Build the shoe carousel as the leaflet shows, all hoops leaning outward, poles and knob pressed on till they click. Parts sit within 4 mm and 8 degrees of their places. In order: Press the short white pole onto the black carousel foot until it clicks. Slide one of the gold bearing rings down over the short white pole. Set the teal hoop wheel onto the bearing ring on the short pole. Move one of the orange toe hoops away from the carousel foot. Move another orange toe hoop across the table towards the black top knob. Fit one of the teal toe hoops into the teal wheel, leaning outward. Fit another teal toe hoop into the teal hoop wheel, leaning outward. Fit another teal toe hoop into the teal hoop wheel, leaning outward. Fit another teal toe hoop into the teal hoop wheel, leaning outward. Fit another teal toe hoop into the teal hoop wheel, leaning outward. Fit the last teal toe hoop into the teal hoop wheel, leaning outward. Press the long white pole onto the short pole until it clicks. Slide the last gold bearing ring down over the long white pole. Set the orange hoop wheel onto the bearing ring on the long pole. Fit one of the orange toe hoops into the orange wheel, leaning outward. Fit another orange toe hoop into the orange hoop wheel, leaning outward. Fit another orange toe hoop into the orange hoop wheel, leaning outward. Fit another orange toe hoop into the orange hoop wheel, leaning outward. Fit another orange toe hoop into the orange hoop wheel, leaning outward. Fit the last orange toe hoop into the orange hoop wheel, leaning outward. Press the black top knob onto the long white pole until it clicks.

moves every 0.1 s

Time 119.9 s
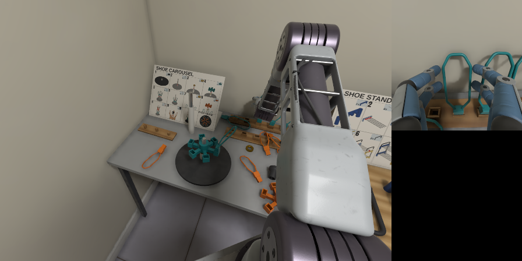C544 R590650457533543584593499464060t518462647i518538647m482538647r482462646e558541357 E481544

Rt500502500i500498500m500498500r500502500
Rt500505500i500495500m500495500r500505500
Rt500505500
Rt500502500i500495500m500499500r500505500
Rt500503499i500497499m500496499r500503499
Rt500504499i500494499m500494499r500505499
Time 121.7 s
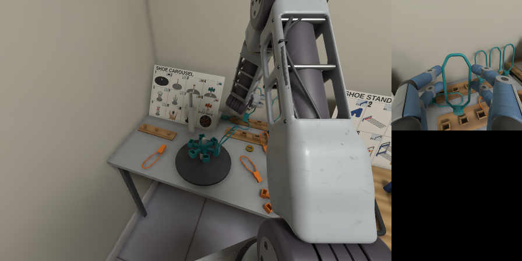C544 R564626435550543575581506442054t518465647i518535646m482536647r482465646e535515347 E481544

R458484466501510499500
R458485466501510499500
R457489466500509499500
R458490465499509499500
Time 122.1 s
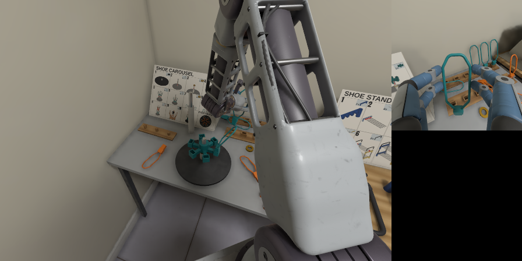C545 R547621421559542569574506433054t518465647i518535646m482536647r482465646e519508341 E481544

R458493464499509499500
R459495464499509498500
R460497465499509498500
R463498466499509498500
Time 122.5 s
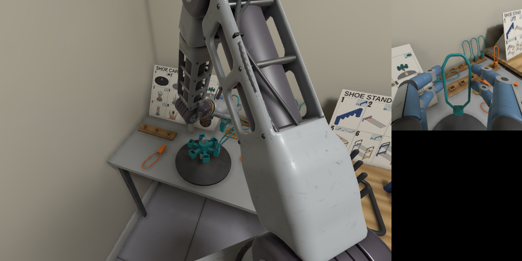C544 R530619406568541560565504424054t518465647i518535646m482536647r482465646e504505334 E481544

R470501472498507498500
R478504479498506498500
R488504489
hold
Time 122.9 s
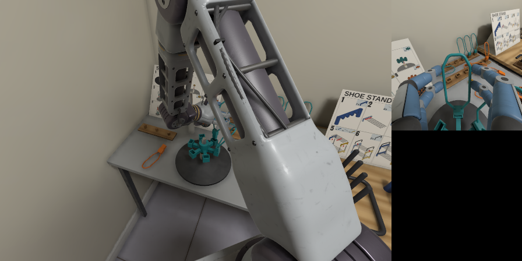C545 R523620399573541555560501420054t518465647i518535646m482536647r482465646e495507331 E481544

hold
hold
hold
R501504502
R501509503499501501500
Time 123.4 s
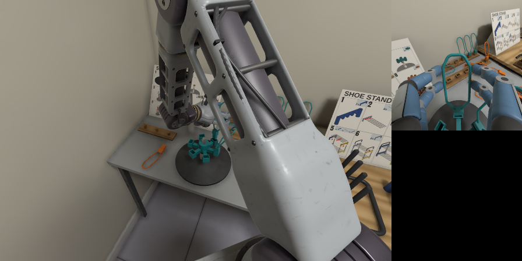C544 R523620399573541555560501420054t518465647i518535646m482536647r482465646e494507332 E481544

R501511502
R501511501500500500500
R500514500
R500517500
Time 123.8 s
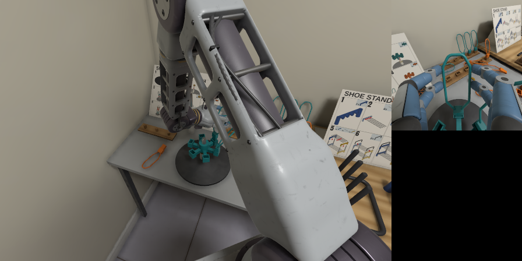C544 R523626399573542554559501419054t518465647i518535646m482535646r482465646e494511334 E481544

R500512500
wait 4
Rt500502500i500497500m500497500r500502500
Rt500499500i500499500m500499500r500501500
Ri500501500m500501500r500499500
hold
Rt500499500i500501500m500501500r500499500
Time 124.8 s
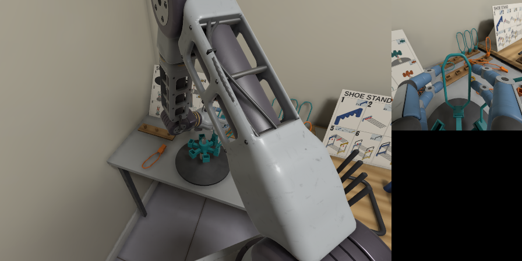C544 R523628400573542554559501420056t518464647i518536647m482537647r482464646e493513336 E481544

Ri500502500m500502500r500499500
Rt500495500i500505500m500505500r500495500
Rt500495500i500505500m500505500r500494500
Ri500504500
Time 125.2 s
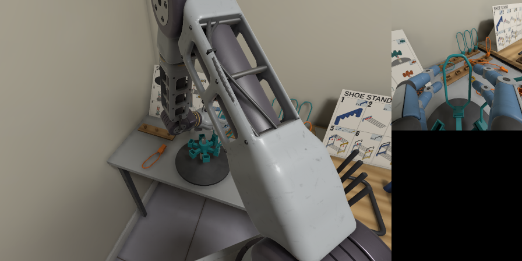C544 R523628400573542554559501420064t518459647i518540647m482540647r482460646e493513336 E481544

hold
hold
hold
R492489493500498500500t500504500i500496500m500496500r500504500
R487475487501496500500t500513498i500481497m500481497r500519497
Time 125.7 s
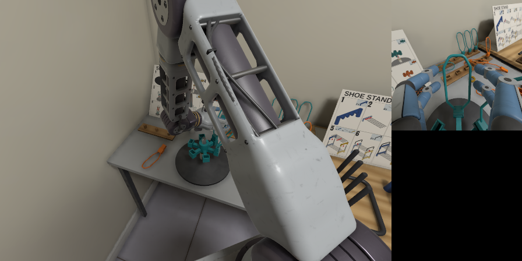C545 R522627399573542555560501420066t518459647i518541647m482541647r482459646e492512334 E481544

R497459490502492501500t500501500i500499500m500499500r500501500
R515454499503489502500t500505500i500493500m500493500r500507500
R533456508504489502500t500496500i500507501m500507501r500494501
R542466516504491501500t500498500
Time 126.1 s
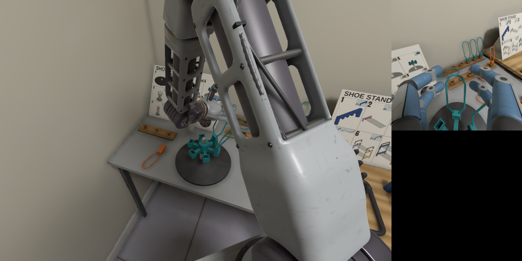C544 R526610398564540566570505429051t518465646i518533646m482533646r482467646e502497324 E481544

R550481522503494501500
R552494525502495501500m500502500
R551508527500496500500
R550516528499495499500
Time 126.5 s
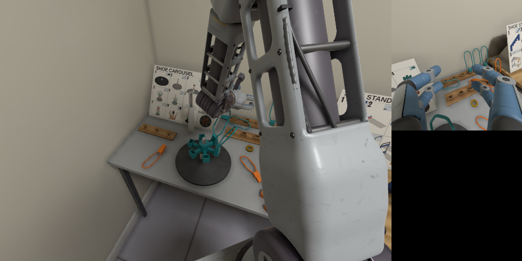C544 R547606408558539571575508434059t518463646i518538646m482538646r482463646e518494327 E481544

R548524528498494499500
R547527527498494500500
R544531526497493500500
R543532526497493500500
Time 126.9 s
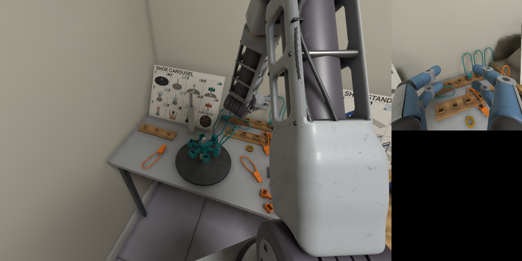C545 R564615417553541574580506440059t518462646i518538646m482538646r482463646e533502337 E481544

R543533526498492500500
R543533527498492500500
R543534526498491500500
R542534526499491500500
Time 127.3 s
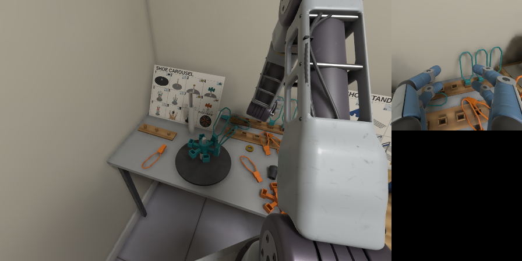C545 R583630430544544578587503450059t518462646i518538646m482538646r482463646e549515346 E481544

R542533526499490499500
R540530526500490498500
R533524522500492498500
R524518517500494498500
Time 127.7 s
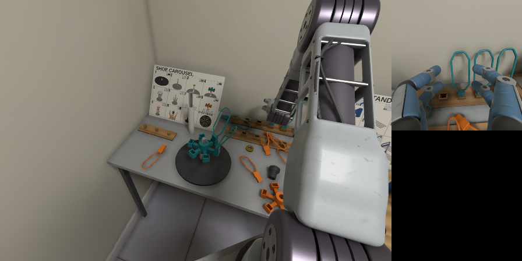C545 R599643439535544583592501461059t518462646i518538646m482538646r482463646e564529350 E481544

R512509509
R505503503
R500499500
hold
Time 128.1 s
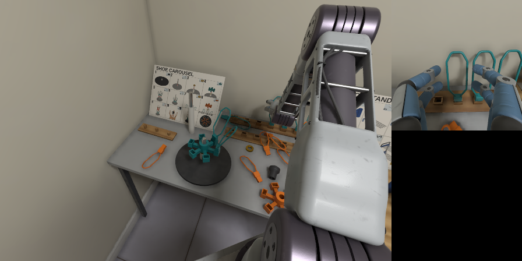C544 R603645442533544584593499464059t518462646i518538646m482538646r482463646e567532351 E481544

hold
hold
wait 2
R503506511501500500500
R506513520
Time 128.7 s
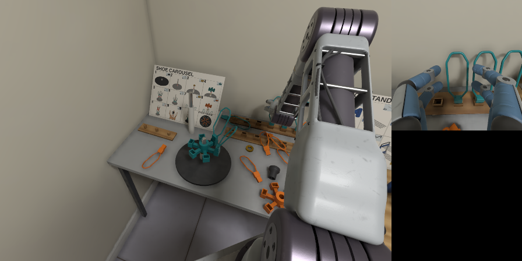C544 R603646445533543584593500464059t518462646i518538646m482538646r482463646e568533351 E481544

R507515522
R506509517
R504504510
hold
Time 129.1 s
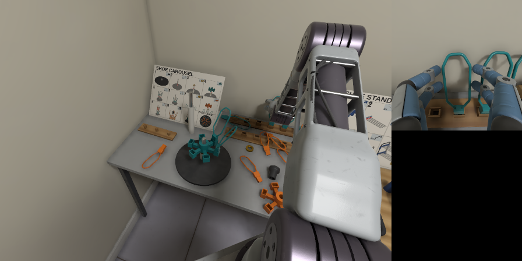C545 R605650450533543584593500464059t518462646i518538646m482538646r482463646e568540354 E481544

R500500500
Rt500502500i500498500m500498500r500501500
Rt500505500i500495500m500495500r500505500
hold
Rt501500500i500495500m500501500r500505500
Rt500502500i500497500m500497500r500502500
Rt500504499i500495499m500494499r500504499
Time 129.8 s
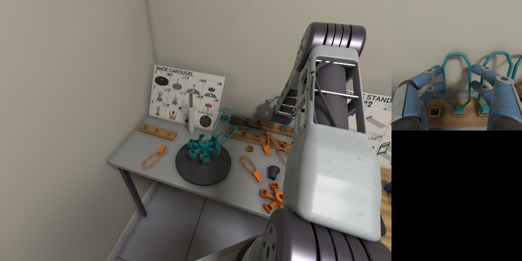C544 R605650450533543584593500464055t518465647i518535647m482536647r482465646e568541354 E481544

hold
hold
R500486500
R497473500500499500500
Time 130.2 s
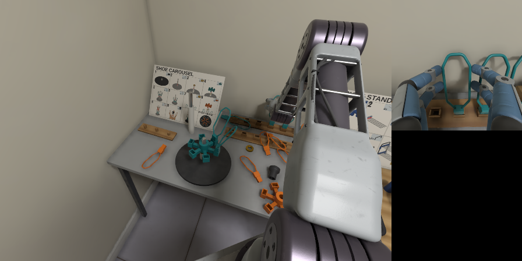C545 R605647450533543584593500464054t518465646i518535646m482536646r482465646e568539353 E481544

R484465499500494499500
R468470497500490498500
R456471495501486497500
R451473494501484497500
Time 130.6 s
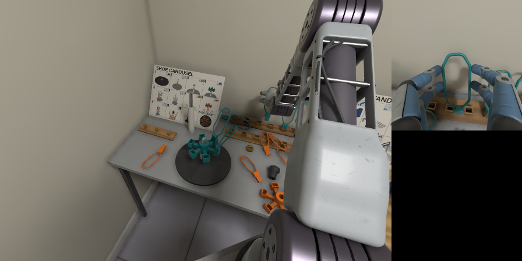C545 R592634449521541589598497478054t518465646i518535646m482536646r482465646e564527349 E481544

R450474492501484497500
R449474491501484498500
R449475490501483498500
R450475489501482498500
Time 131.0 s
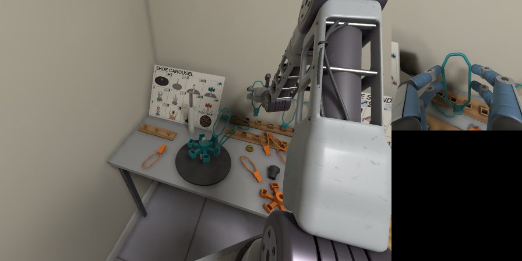C544 R573625446505540592600494498054t518465646i518535646m482536646r482465646e558516345 E481544

R449477488502482498500
R450479486502483499500
R449481484501482499500
R449482481501482499500
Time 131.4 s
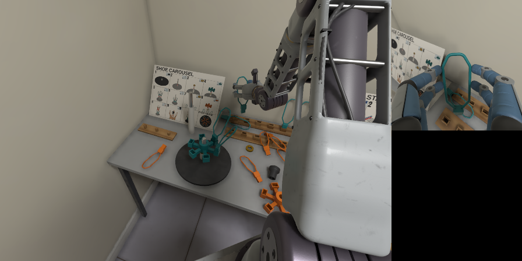C545 R549615440481538590596491525054t518465646i518535646m482536646r482465646e552508340 E481544

R449484479501482499500
R450486478501482500500
R451489476500482500500
R451492473500481500500
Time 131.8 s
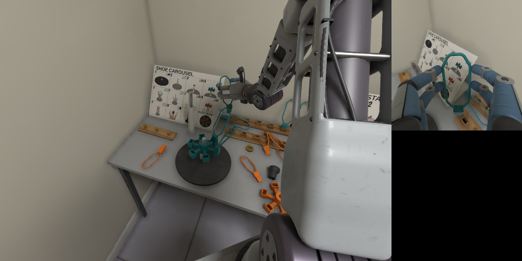C544 R528610430459538583587490547054t518465646i518535646m482536646r482465646e547502336 E481544

R451496471499481500500
R453498470499481501500
R454502468498481501500
R456505466497481501500
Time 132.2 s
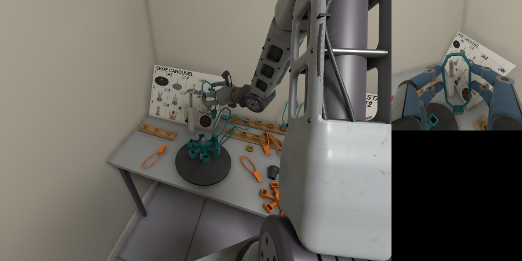C544 R508610417439539569572491569054t518465646i518535646m482536646r482465646e542499334 E481544

R456509464496481501500
R459512464496481502500
R461515464495481502500
R465517466495482501500
